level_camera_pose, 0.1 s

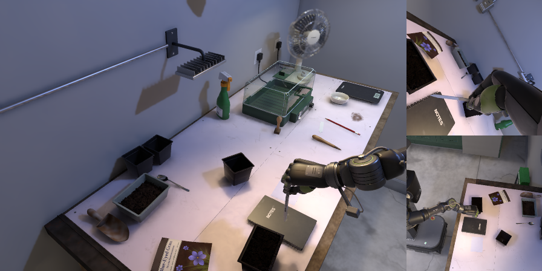R 237 604 586, -21 91 35, -91 -31 27, 0, tips 16 42 113, 21 53 110, 6 50 62, -12 48 56, -26 45 52. Camera 759, 0 58 81, 100 0 0
R559651397479591535409469527000t500500500i500500500m500500500r500500500l500500500

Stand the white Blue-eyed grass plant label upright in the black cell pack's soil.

R556649391479584549408466518000t502509498i501494498
